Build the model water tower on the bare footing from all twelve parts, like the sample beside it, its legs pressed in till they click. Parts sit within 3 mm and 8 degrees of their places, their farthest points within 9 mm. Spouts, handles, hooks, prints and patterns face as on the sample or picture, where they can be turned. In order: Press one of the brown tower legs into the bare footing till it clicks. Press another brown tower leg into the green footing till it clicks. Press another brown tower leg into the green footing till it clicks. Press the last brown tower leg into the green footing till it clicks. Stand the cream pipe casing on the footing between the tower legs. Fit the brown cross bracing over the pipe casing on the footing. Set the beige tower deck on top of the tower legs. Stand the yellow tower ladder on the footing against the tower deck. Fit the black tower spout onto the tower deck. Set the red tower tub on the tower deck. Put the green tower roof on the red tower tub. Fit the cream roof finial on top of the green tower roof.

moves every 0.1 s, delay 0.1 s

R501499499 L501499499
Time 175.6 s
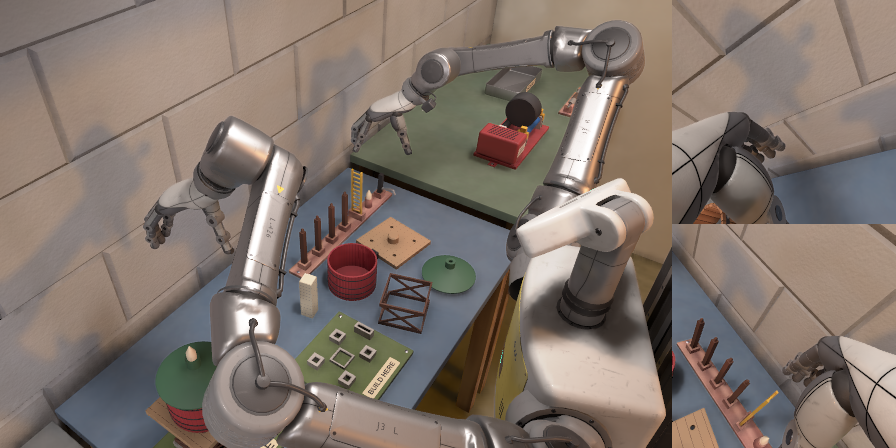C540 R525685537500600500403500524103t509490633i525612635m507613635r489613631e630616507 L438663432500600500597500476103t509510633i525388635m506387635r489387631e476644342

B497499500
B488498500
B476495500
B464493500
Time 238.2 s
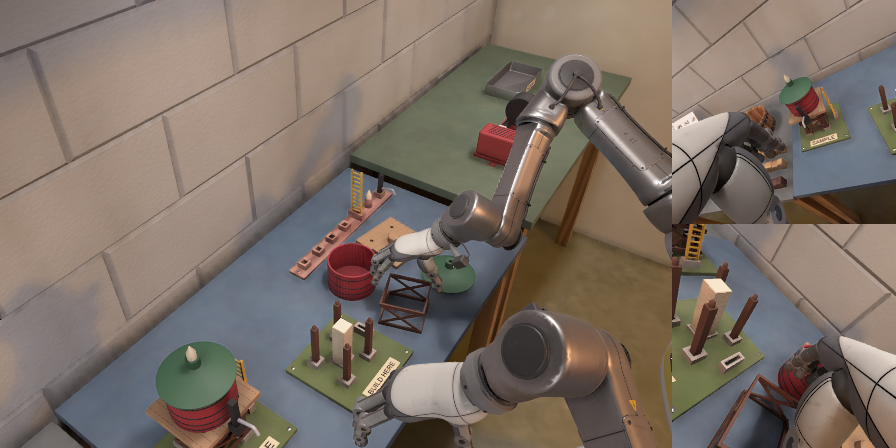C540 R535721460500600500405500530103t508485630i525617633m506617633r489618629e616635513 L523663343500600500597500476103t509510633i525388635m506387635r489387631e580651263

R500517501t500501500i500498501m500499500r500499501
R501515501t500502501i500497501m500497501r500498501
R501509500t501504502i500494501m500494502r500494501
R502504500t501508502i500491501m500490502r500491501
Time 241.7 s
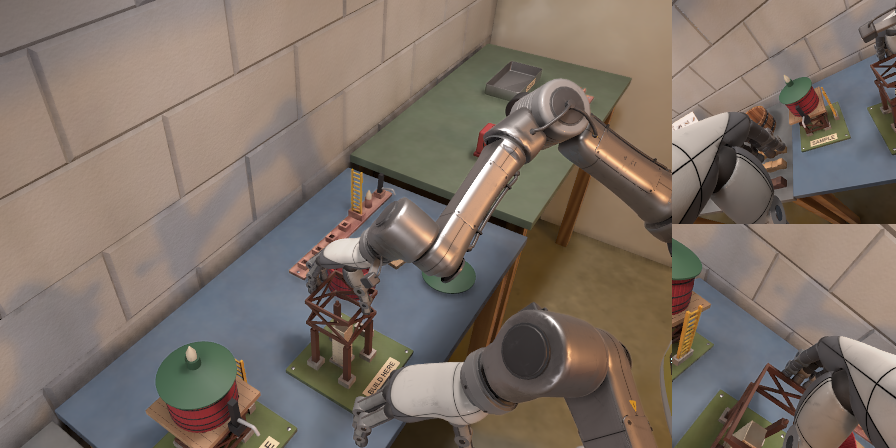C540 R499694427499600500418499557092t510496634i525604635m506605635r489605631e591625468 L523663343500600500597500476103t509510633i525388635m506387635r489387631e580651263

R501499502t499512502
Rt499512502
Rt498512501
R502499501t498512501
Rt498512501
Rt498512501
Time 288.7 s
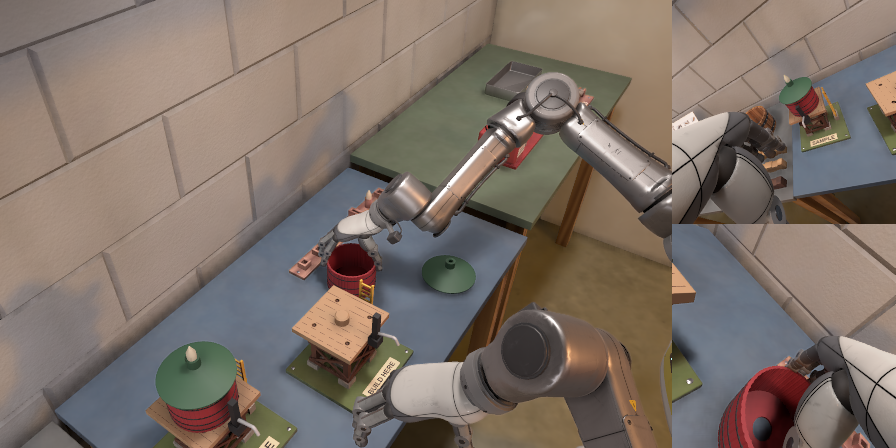C540 R506728483500600500403500526103t509489632i525613634m507614634r488610632e607643511 L523663343500600500597500476103t509510633i525388635m506387635r489387631e580651263

R500465490500498500500t498512502e502480490
R500455482500496500500t498513502e503476487
R499450477500495500500t498513502e502476485
R499449475500495500500t498513502m499495500e501477484
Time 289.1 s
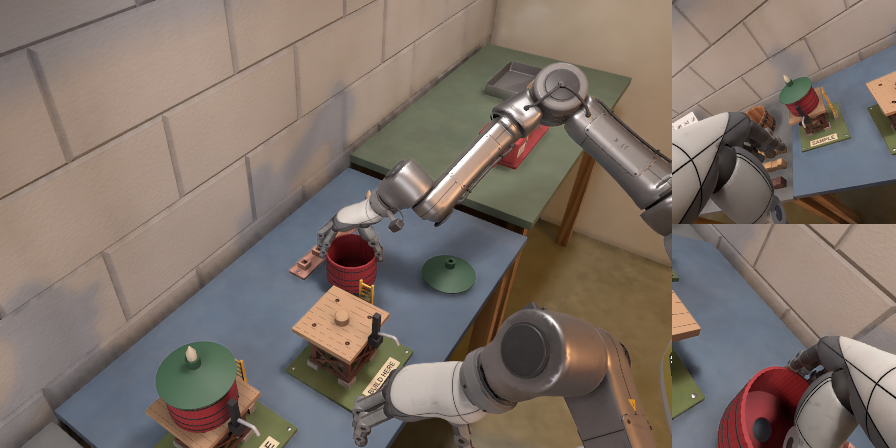C540 R506716479500600499403500523103t509488631i525613634m507614634r488610632e609635508 L523663343500600500597500476103t509510633i525388635m506387635r489387631e580651263

R498449474500494500500t498513502r501497500e500479484
R499450473501494500500t498513502e500480483
R499452470500493500500t498513502i500490503e497483482
R498455466500492500500t498513502e495486481
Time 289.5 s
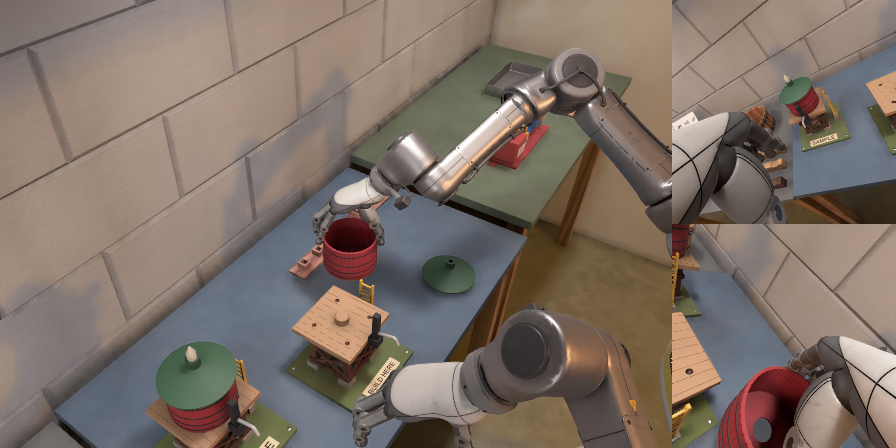C540 R505696469500600499401500515103t509489631i525613634m506614634r489610631e611625502 L523663343500600500597500476103t509510633i525388635m506387635r489387631e580651263

R497464460500491500500t497512502e490489479
R497474453500490500500t497512502e486493477
R496481449500489500500t497513502m500495501e484496475
R496485447500489500500t497513502e483498474
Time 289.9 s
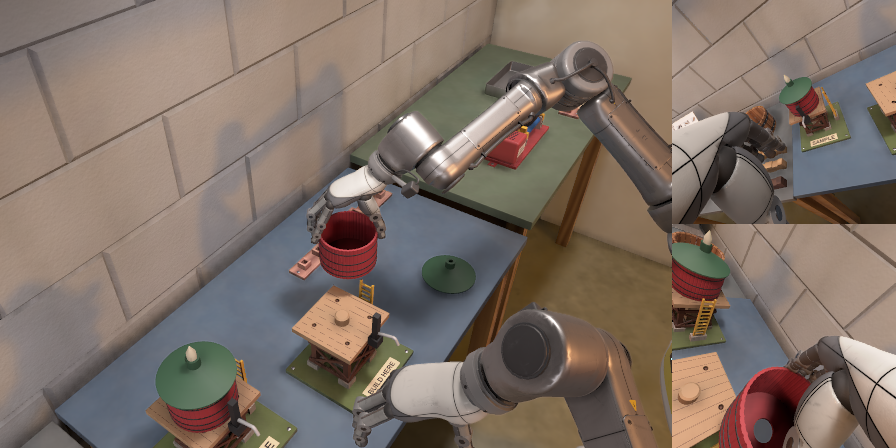C540 R503681452500600499400500502103t509488631i525613634m506613634r489610631e608620493 L523663343500600500597500476103t509510633i525388635m506387635r489387631e580650263

R496490450500489501500t497513502e483500475
R497496454500490501500t497513502e483503478
R499509468500493500500t497513502e485508486
R500522483499496500500t497513502e488510494
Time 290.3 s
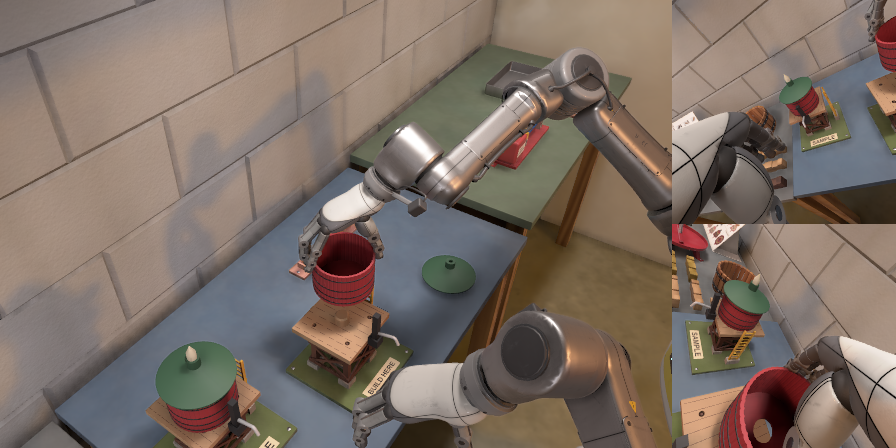C540 R501677431500600500401500486103t509488631i525613634m506613634r489610631e602619483 L523663343500600500597500476103t509510633i525388635m506387635r489387631e580651263

R501528496t497513502e492511500
R501526501t497513502e493510502
R502516501t497513502e495507501
Rt497512502
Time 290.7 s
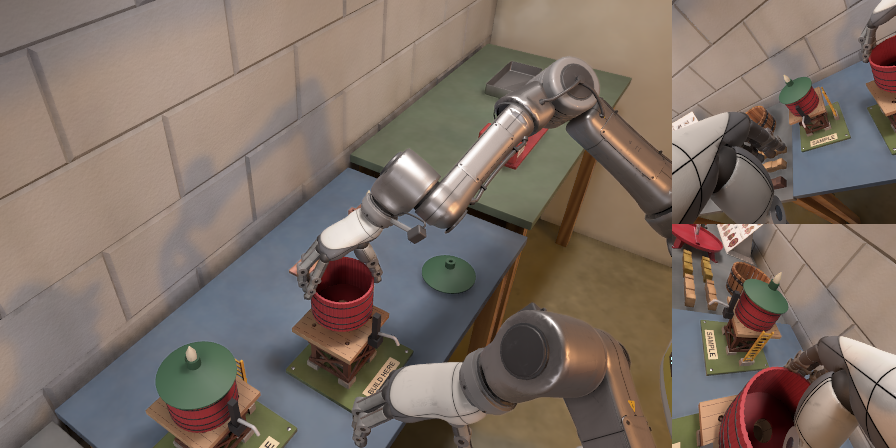C540 R501687426500600499401500483103t509488631i526613634m506613635r489610631e599622482 L523663343500600500597500476103t509510633i525388635m506387635r489387631e580651263

Rt497512502i498490503
R501498501t497512502
Rt497512502
Rt497513502
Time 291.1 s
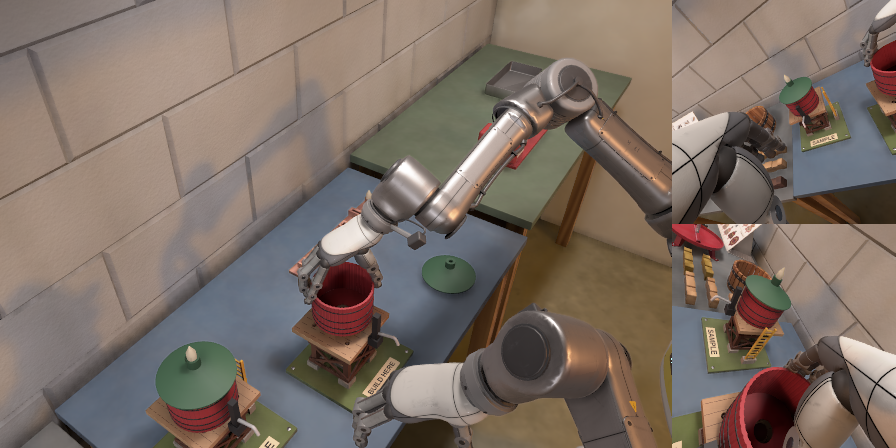C540 R501689426500600499401500483103t509488631i525614634m506613635r489609631e598623482 L523663343500600500597500476103t509510633i525388635m506387635r489387631e580651263

Rt497513502
R502499502t497513502
Rt497513502
Rt497513502
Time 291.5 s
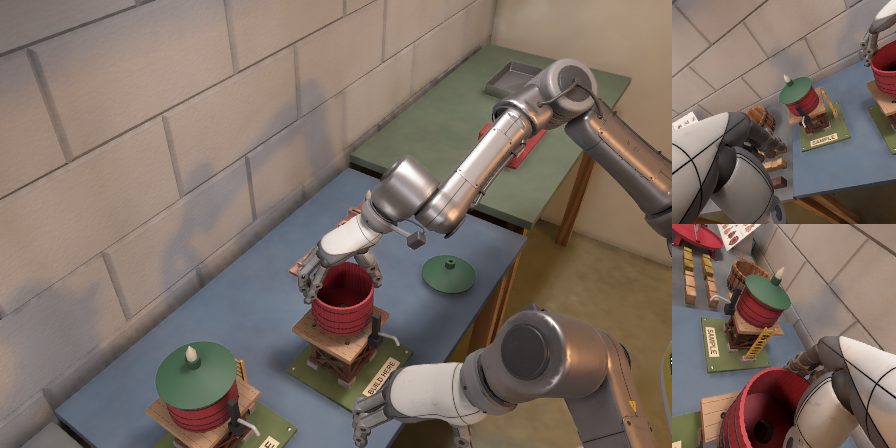C540 R501689426500600499401500483103t509488631i525614634m506613635r489609631e598623482 L523663343500600500597500476103t509510633i525388635m506387635r489387631e580651263

Rt497513502
Rt497512502
Rt497512502
R501500501497500501500t497512502
R501502502495500501500t496513502
R501504502t496513502
R501504501t496513502
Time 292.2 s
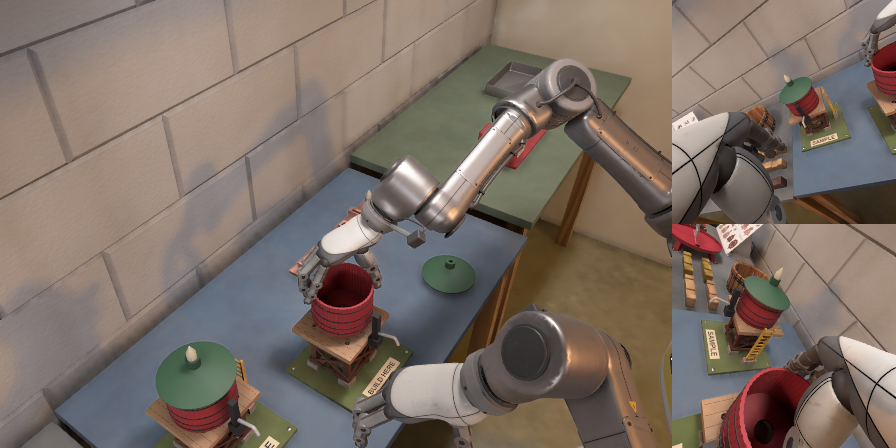C540 R501690426500600496401499483103t509488631i525614634m506613635r489609631e599624484 L523663343500600500597500476103t509510633i525388635m506387635r489387631e580651263

R502505500t496512502
R502505500t496512502
R502505501t496512502m501495501
R501505501t496513502
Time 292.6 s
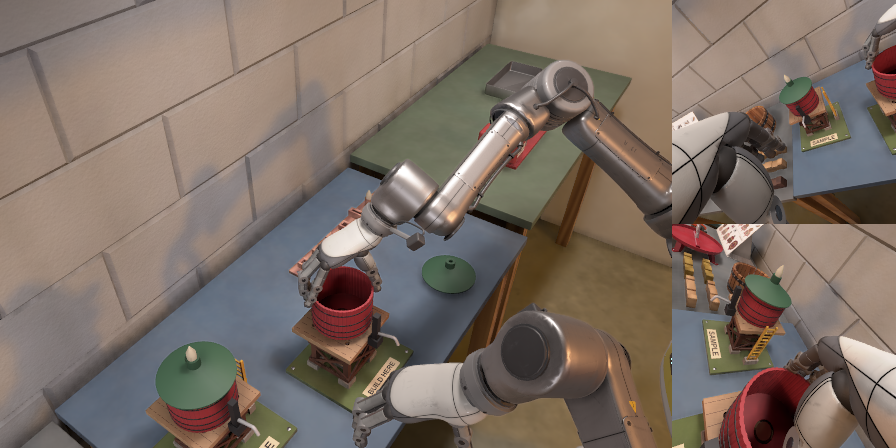C540 R501692426500600495401499483103t509487631i525614634m506613635r489609631e598625485 L523663343500600500597500476103t509510633i525388635m506387635r489387631e580651263

R501504501t496513501m501496500
R501504500t496513502m500496500
R502503500t496512501
R502502501t496511501m500495500
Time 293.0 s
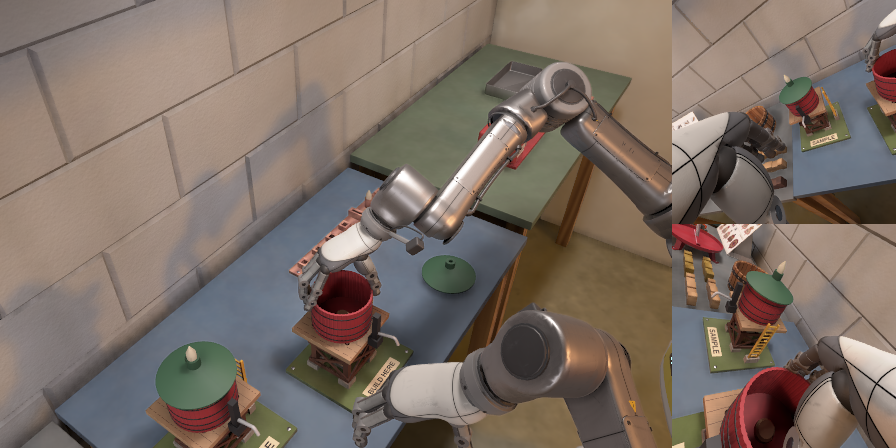C540 R501694426500600495401499483103t509488631i525614634m507613635r489609631e598626485 L523663343500600500597500476103t509510633i525388635m506387635r489387631e580651263

Rt496512501
Rt496511502i499488503
Rt496511502
Rt498506501i499494502m500497500r500498500
Rt500502500i500502499m500501500r500501500
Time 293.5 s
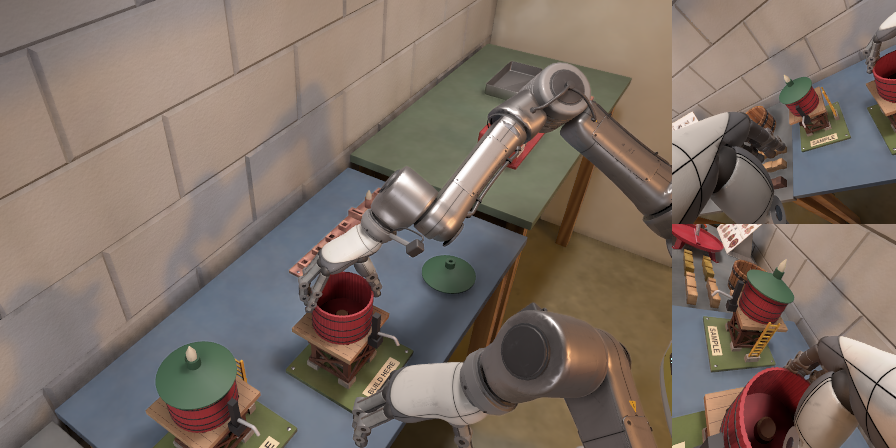C540 R501695427500600495401499483103t508487631i525612635m507613634r489609631e598626486 L523663343500600500597500476103t509510633i525388635m506387635r489387631e580651263

Rt500501500i500503499
Rm500501500r500501500
Rt500500499i500501499m500501499r500501500
Rt500499499i500502499m500502499r500502500
Rt500496497i500508496m500505497r500505499
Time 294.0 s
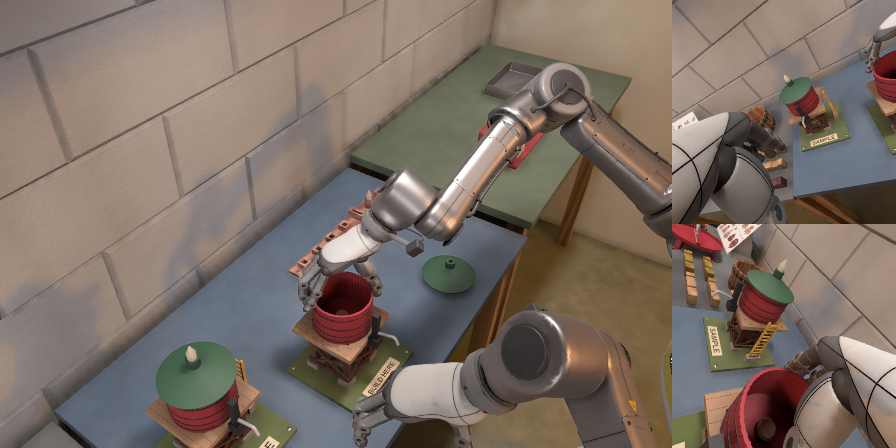C540 R501695427499600495401498483103t508486630i525615634m507615634r489611631e598626485 L523663343500600500597500476103t509510633i525388635m506387635r489387631e580651263

Rt499491496i500512491m500509494r500511495
Rt499490497i500514490m500509495
Rt499495499i500510493r500509494
Ri500501499r500506496
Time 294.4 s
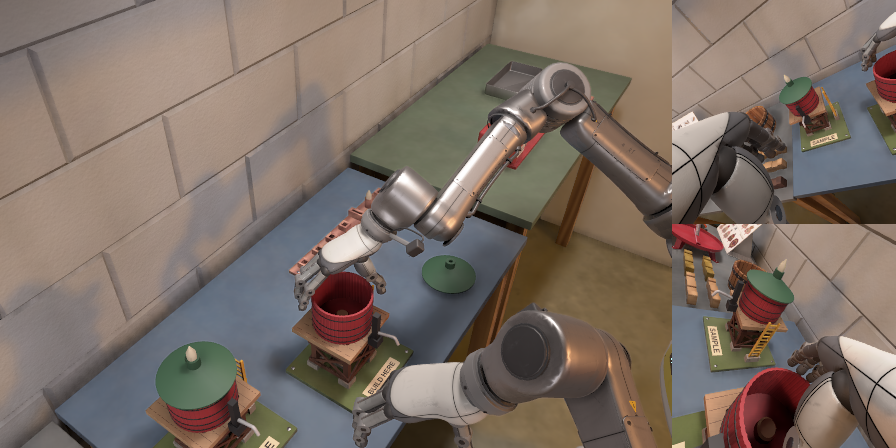C540 R501695427499600495401499483103t507476626i525627626m507624628r489621627e598626485 L523663343500600500597500476103t509510633i525388635m506387635r489387631e580651263

R501493501t500502500i500496502
R502482501
R509474508500499500500t500502500i500496503m500496502r500497502e509490504
R522476521500496500500t501504502i500494505m500493505r500493505e521489519
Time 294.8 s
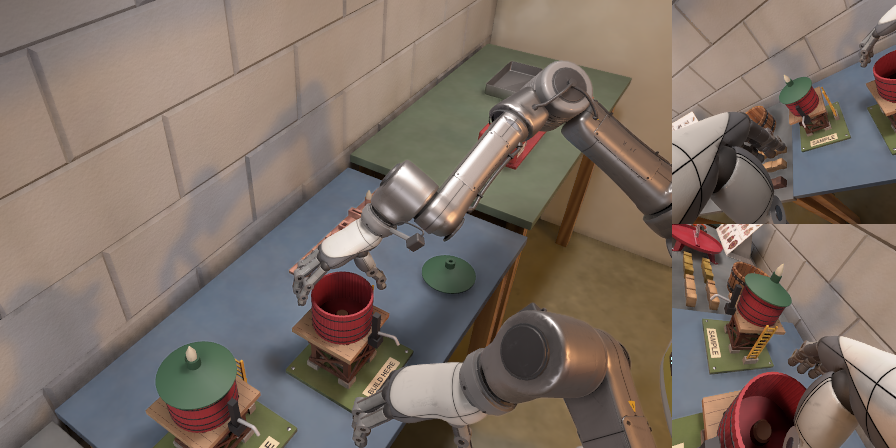C540 R501691427500600495401499483103t507478627i525625627m507625628r489626623e598625485 L523663343500600500597500476103t509510633i525388635m506387635r489387631e580651263

R534485534501494500500t501507504i500491506m500490506r500490506e530493534
R541494541501492500500t501510506i500489506m500489505r500489506e535499541
R543500542501491500500i500488504m500489503r500489503e537504542
R543505542501492499500t500502500i500488502m500489501r500489502e538508541
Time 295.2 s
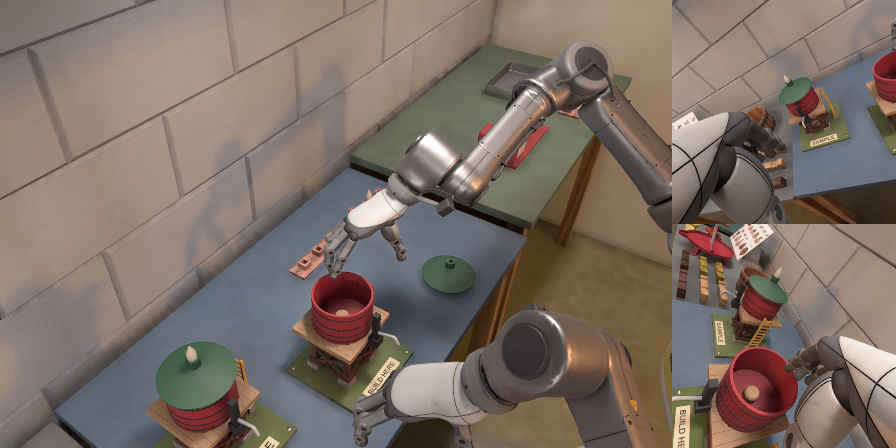C540 R515686441499600496404498474103t508486631i525615634m507613635r489614630e610621498 L523663343500600500597500476103t509510633i525388635m506387635r489387631e580650263

R541510541501492499500t500501500i500489501m500489500r500490500e537511538
R540519539501492499500t500503501i500491500m500489500r500490500e535515535
R538527537501492499500t501507502i500491500m500490500r500489500e533518532
R536532536500493499500t502510502i500490500m500490500r500489500e532520529
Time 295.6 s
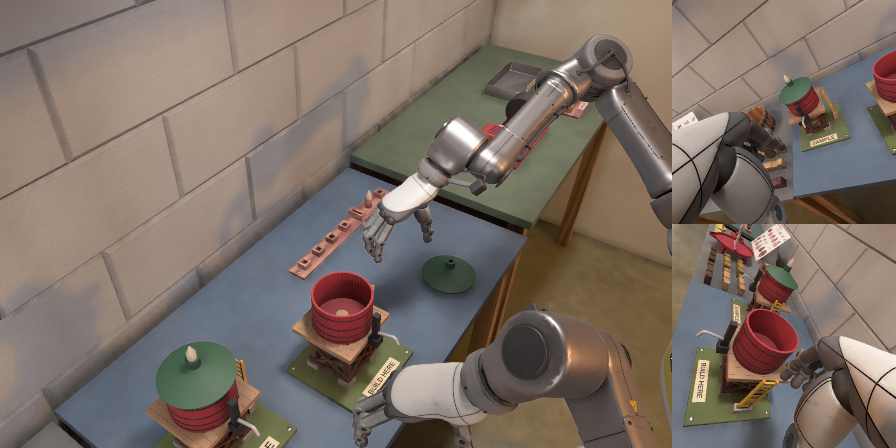C540 R531691457499600498407498463095t509489632i525600635m507599635r489601631e627625514 L523663343500600500597500476103t509510633i525388635m506387635r489387631e580651263

R535534535500493499500t501509501i500490500m500489500r500489500
R535534534501493499500t501508500i500490500m500489500r500489500
R535534533501494499500t501509500i500489500m500489500r500489500
R535534533501494500500t502510500i500489500m500495500r500495500
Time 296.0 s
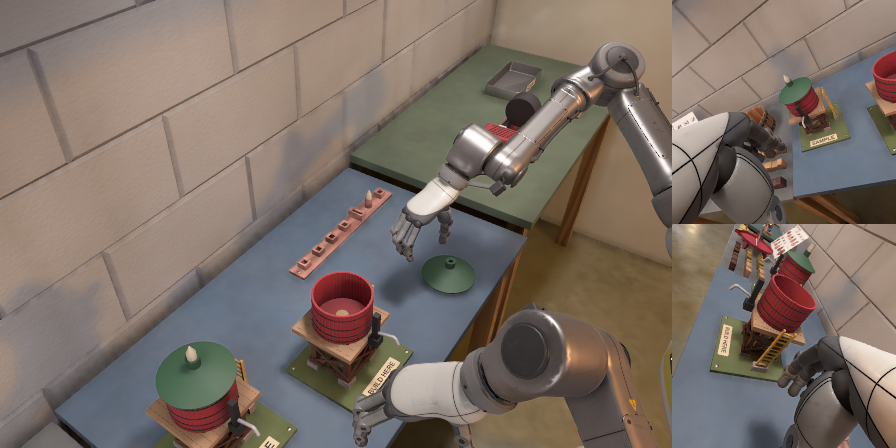C540 R545705472500600499411499454070t510501634i525588635m507586635r489587631e641634526 L523663343500600500597500476103t509510633i525388635m506387635r489387631e580651263

R535533533501493500500t502510500i500495500m500495500r500495500e532517515
R535533533501493499500t502511500i500496500m500497500r500497500
R530530529501494499500t502511500
R524524523500496499500t502511500
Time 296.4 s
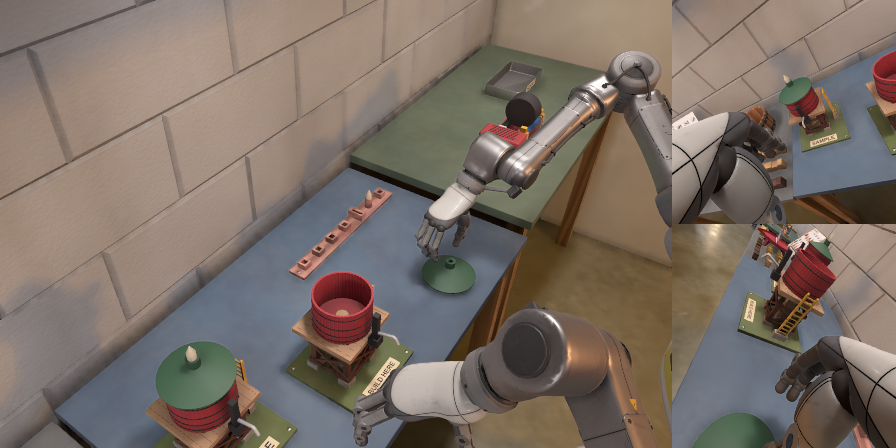C540 R559719486500600500416500446049t513514634i525579635m506579635r489580631e656642533 L523663343500600500597500476103t509510633i525388635m506387635r489387631e580651263

R515514515500497500500t500504500i500497500m500498500
R507505506i499500500m500499500
Rt500501500i500501500m500500501
R501499499t500505500i500499500m500499500
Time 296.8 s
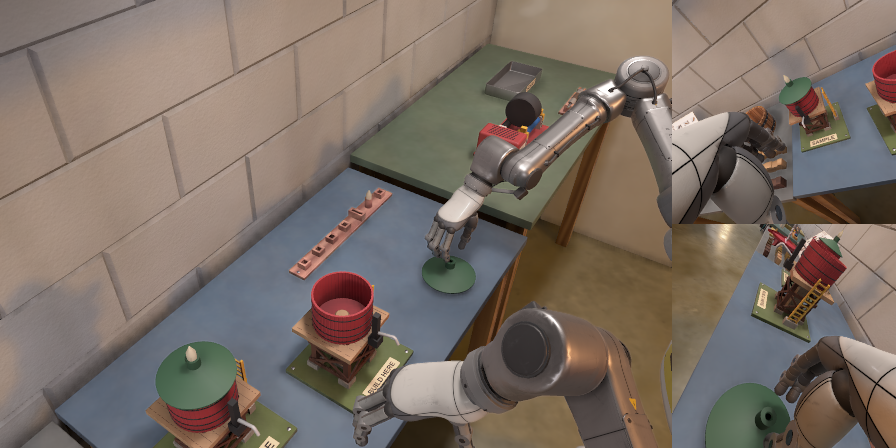C540 R564725491499600499418499442041t514520634i525577635m506578635r489580631e663646535 L523663343500600500597500476103t509510633i525388635m506387635r489387631e580651263

Rt501511498i500495499m500498499
Rt500501500i500501500m500501500
hold
R500499498
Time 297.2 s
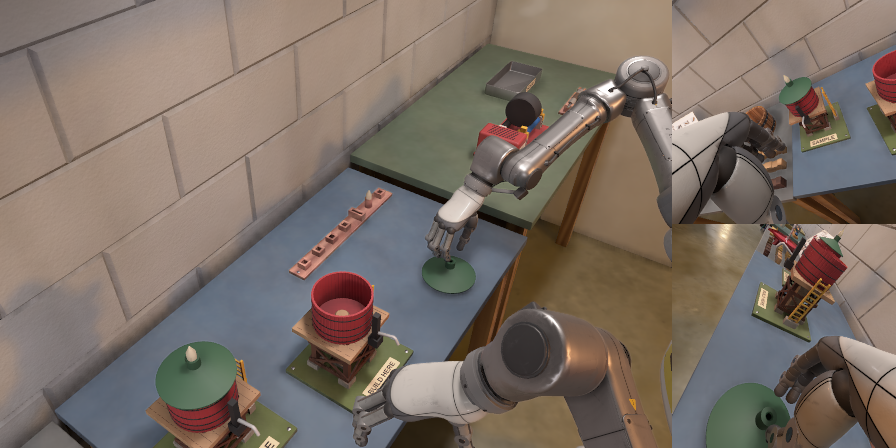C540 R565725491500600500418500443035t515526633i525576635m506578635r489580631e663646535 L523663343500600500597500476103t509510633i525388635m506387635r489387631e580651263

Ri500501500
hold
hold
R501507499t500503500i500497500m500496500r500497500
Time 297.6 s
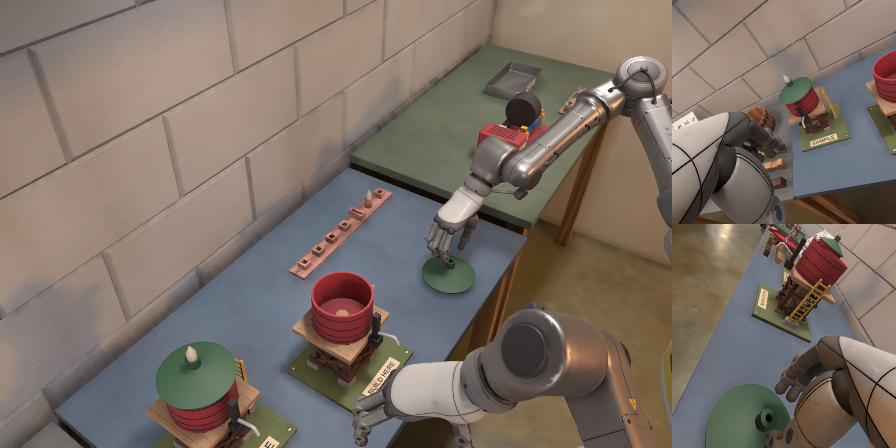C540 R564725491500600500418500443040t514523634i525579635m506579636r489580631e662646535 L523663343500600500597500476103t509510633i525388635m506387635r489387631e580651263

R500516499t500502500i500499500m500499500r500495500
R500519499t501508499i500496500m500497499
R501517499t500502500i500498500m500497500r500499500
R501510499t501504500i500496500m500495500r500497500
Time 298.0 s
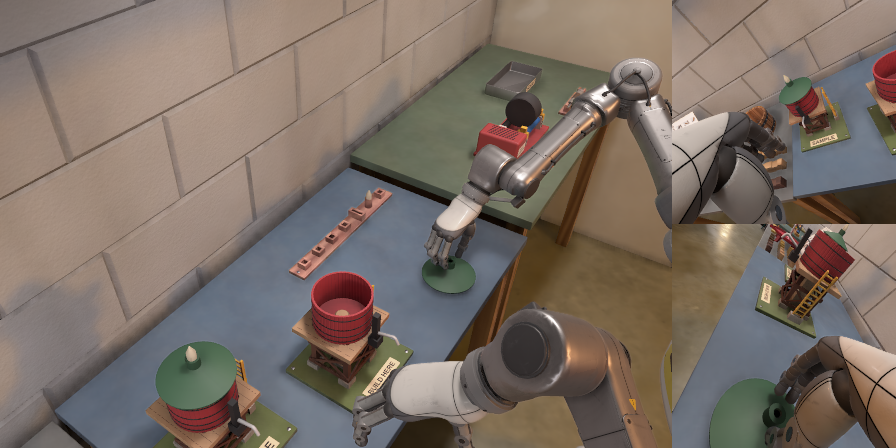C540 R564731490500600500418500443032t515527634i525576635m506576635r489575631e660647535 L523663343500600500597500476103t509510633i525388635m506387635r489387631e580651263

R501504500i500496500m500495500r500495500
R501500500t500503500i500496500m500495500
Rt500503500i500496500m500495500r500495500
Rt501503500i500496500m500495500r500495500
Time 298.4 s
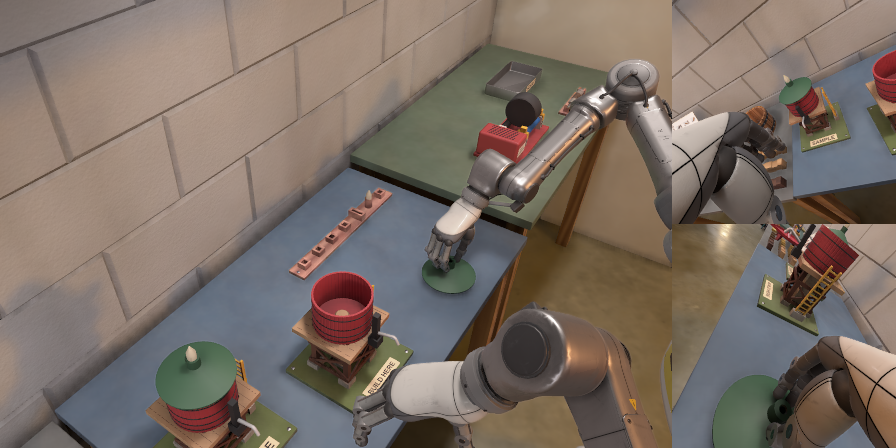C540 R564733490500600500418500443024t515530634i525571635m506570635r489570631e659648536 L523663343500600500597500476103t509510633i525388635m506387635r489387631e580651263

Rt500503500i500496500m500495500r500495500
Rt501503500i500495500m500495500r500495500
Rt501503500i500495500m500495500r500495500
Rt500499500i500495500m500500499r500495500
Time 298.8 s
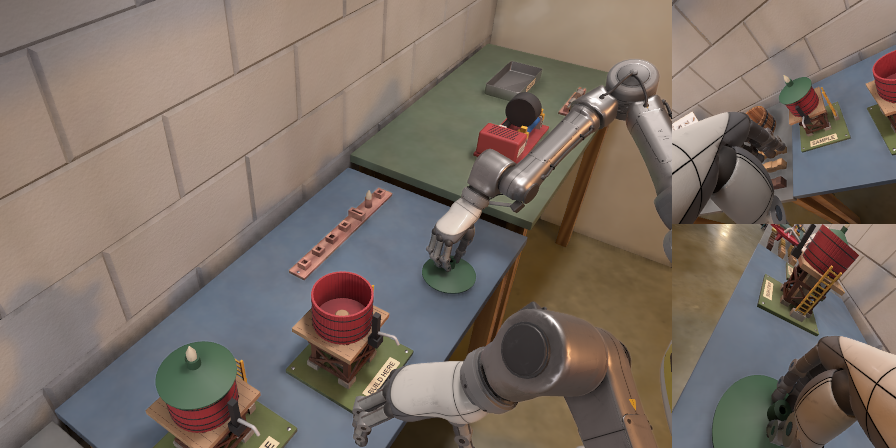C540 R564733490500600500418500443017t516532634i525566635m506565636r489564631e659648536 L523663343500600500597500476103t509510633i525388635m506387635r489387631e580651263

Rt500503499i500499499m500498499r500496500
Rt501511497i499496498m500496498
Rt502516496i499495498
R500497499t501514496m500495498
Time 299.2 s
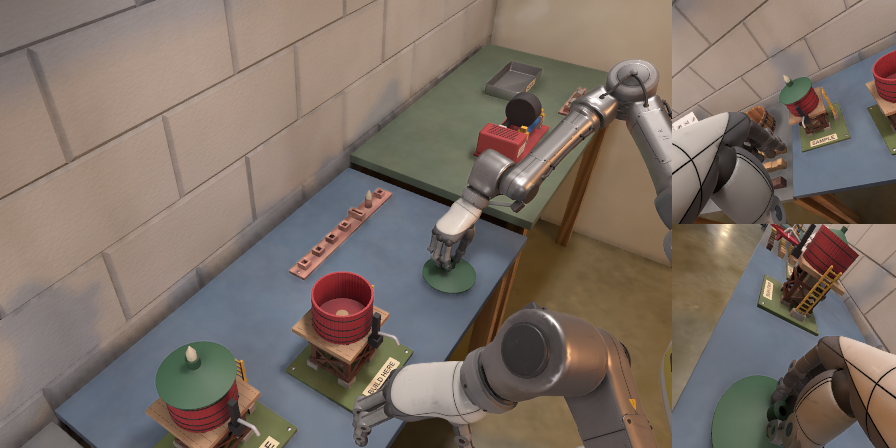C540 R564733490500600500418500443015t516533634i525565635m507564635r489560631e659648536 L523663343500600500597500476103t509510633i525388635m506387635r489387631e580651263

R499488497t501512497i499494498
R496477495t501511497i499493498e497490496
R487468486t501511497
R478462477t501512497m500494498
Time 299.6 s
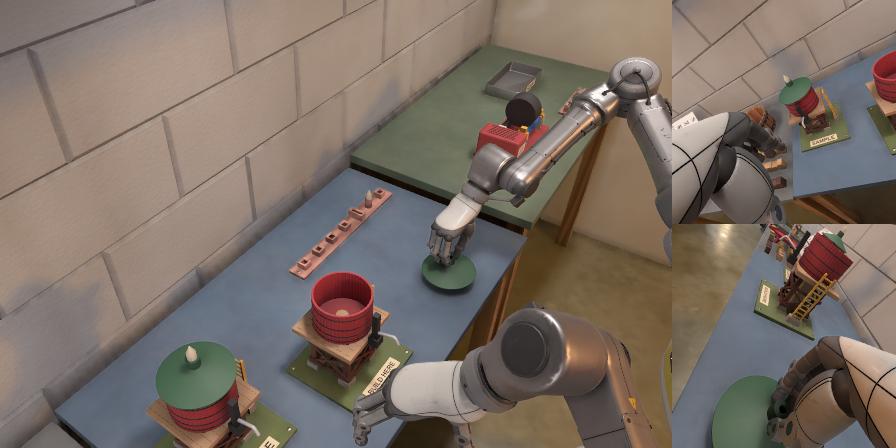C540 R563727489500600500418499443015t516534634i525565635m507565636r489560631e660646535 L523663343500600500597500476103t509510633i525388635m506387635r489387631e580651263

R473461472t501514496i499492497
R471461471t501516495i499491497m499493497
R471461471t501517495
R471462470t501517495e467480482
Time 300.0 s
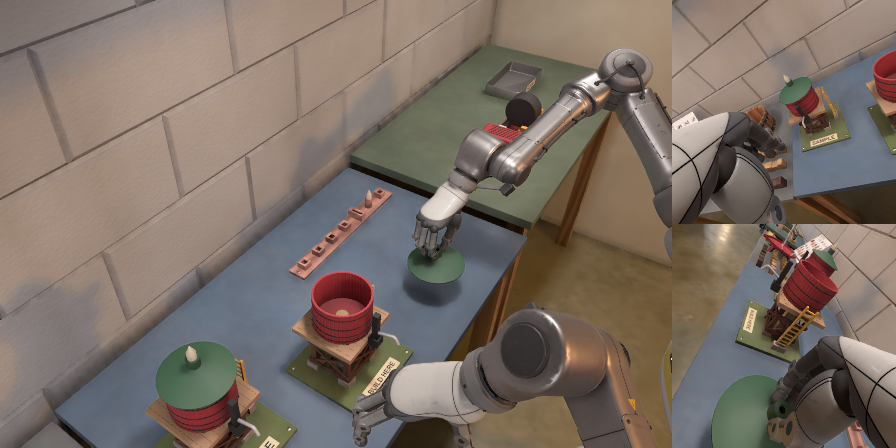C540 R551712478500600500418500443014t516534634i525564635m506565636r489560631e650640531 L523663343500600500597500476103t509510633i525388635m506387635r489387631e580651263

R472462471t501517495i498491497m500493497e468479480
R472462471t501517495
R472462471t501517495
R472463471t501517495
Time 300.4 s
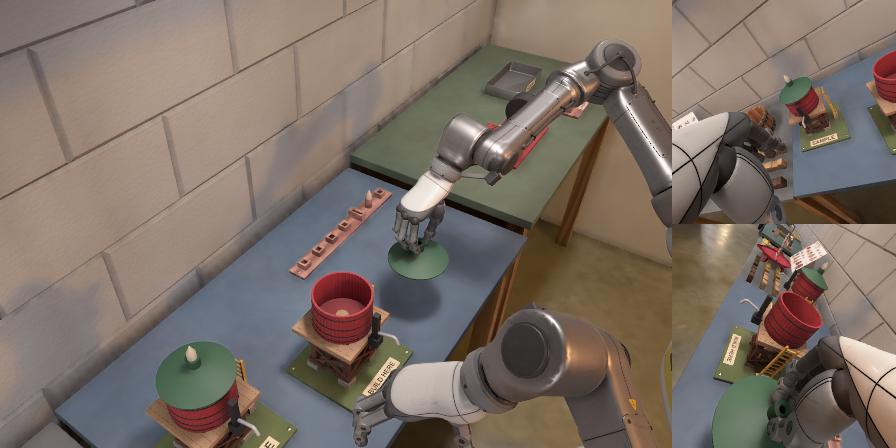C540 R539696466500600500418500443014t516534634i525565635m506564636r489560631e637632523 L523663343500600500597500476103t509510633i525388635m506387635r489387631e580650263

R471462471t501517495
R471463470t501517495e469485471
R469469469t501517495e467487468
R466475466t501517495e464491466
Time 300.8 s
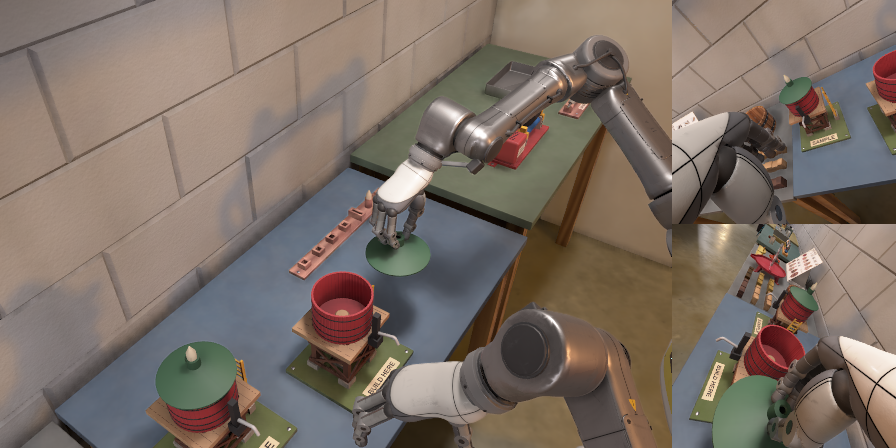C540 R526681453500600500418500442014t516534634i525565635m506564636r489560631e625625513 L523663343500600500597500476103t509510633i525388635m506387635r489387631e580651263

R464485464t501517495e460497465
R463492463t501517495e460502463
R462498463t501517495e460506461
R464500465t501517495e463508462
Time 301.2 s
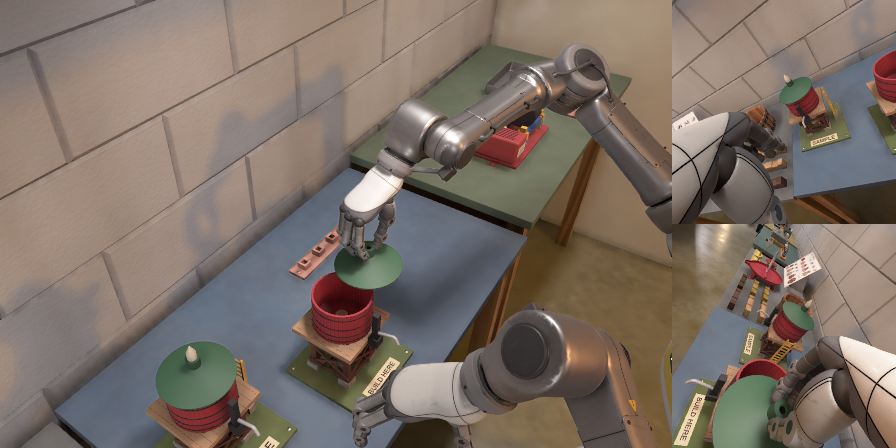C540 R511676438501600500418501442014t516534634i525565635m506564636r489560631e609623498 L523663343500600500597500476103t509510633i525388635m506387635r489387631e580651263

R474506474t501517495e473509472
R487511486t500517495
R496509496t500517495
Rt500517495
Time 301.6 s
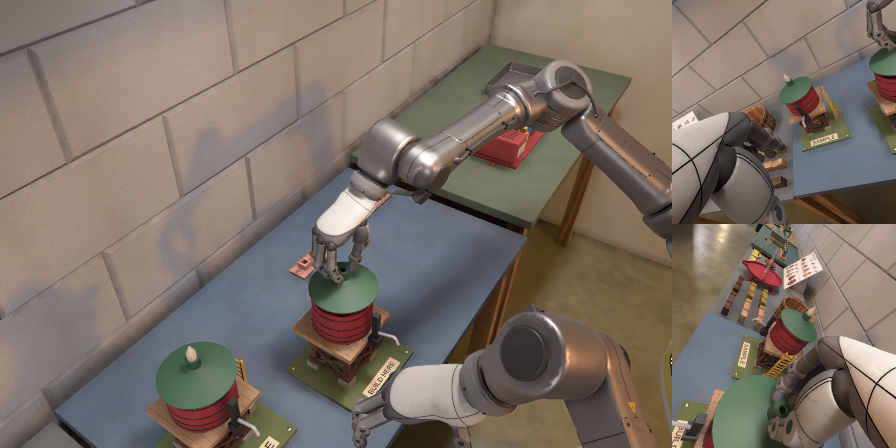C540 R501679428501600500418500442014t516534634i525565635m506564636r489560631e598626486 L523663343500600500597500476103t509510633i525388635m506387635r489387631e580651263

Rt500517495
Rt500517495
Rt500517495
Rt500517495
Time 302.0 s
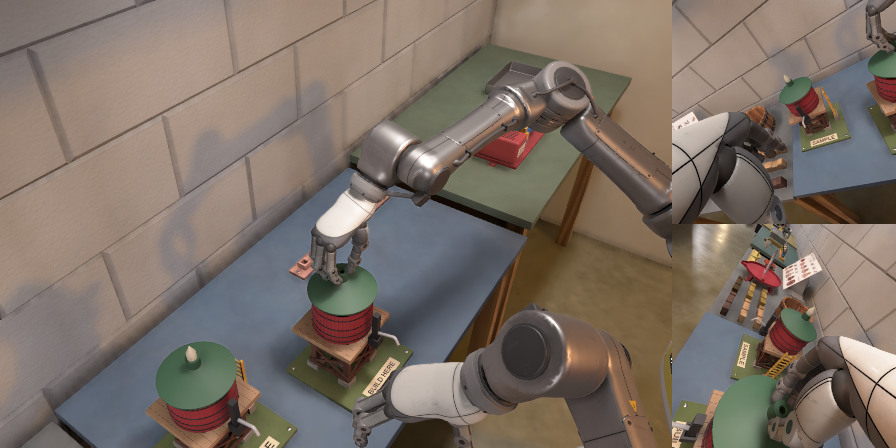C540 R501679428500600500418500443014t516534634i525565635m506564636r489560631e598626486 L523663343500600500597500476103t509510633i525388635m506387635r489387631e580651263

R502499502t500517494
R502499502t500517494
Rt500517495
Rt500516495m500492497
Rt500516495
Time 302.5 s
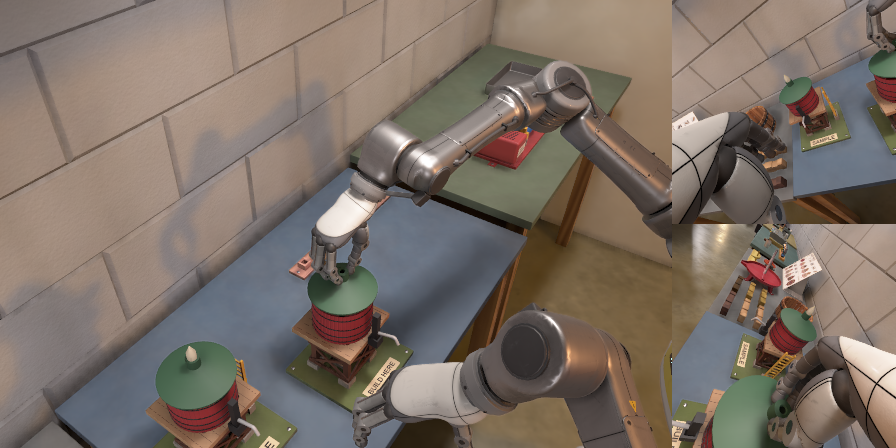C540 R501680428500600500418500443014t516534634i525565635m506565636r489560631e598626487 L523663343500600500597500476103t509510633i525388635m506387635r489387631e580651263

Rt500517495
R501500502t500517495
R501502502t500517495
R502503502500500501500t500517494
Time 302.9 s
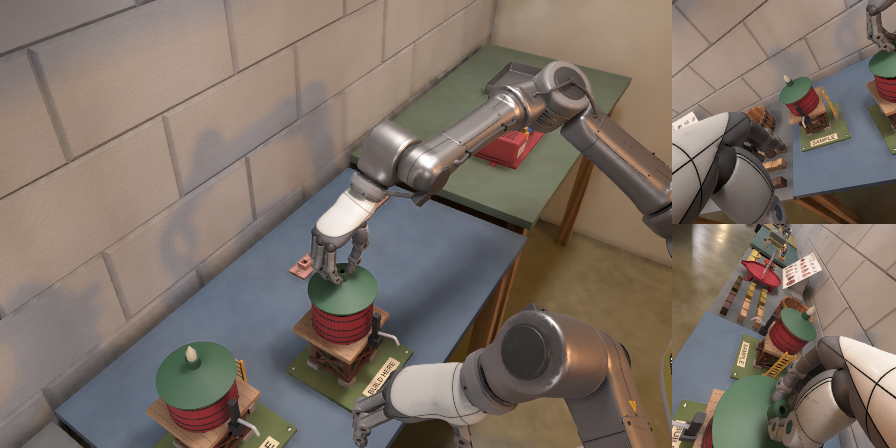C540 R501680428500600500418500443014t516534634i525565635m506564636r489560631e598626487 L523663343500600500597500476103t509510633i525388635m506387635r489387631e580651263

R502503501t500517494
R502503500t500517494m500492496
R502504500t499516495
R501505501t499516495
